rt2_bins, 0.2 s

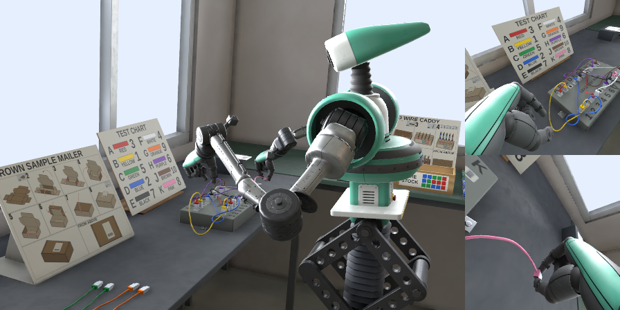R 438 -465 71, -5 -36 -93, 97 -25 4, 1, tips 14 36 123, 16 60 125, 6 45 63, -10 43 56, -22 42 51. L 437 135 200, -18 -45 -87, -93 38 -1, 9, tips 15 -30 124, 15 -64 125, 6 -44 74, -10 -40 66, -21 -39 59. Base. Camera -196 1688 635, 33 -92 -21, -93 -35 6

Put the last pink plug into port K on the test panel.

0 143 154 137 174 117 136 253 128 130 128 128 126 127 128 128 128 128 128 128 128 128 128 128 128 128 128 128 128 231 128 128 128 128 128 128 128 128 128 128 128 128 128 128 128 128 128 128
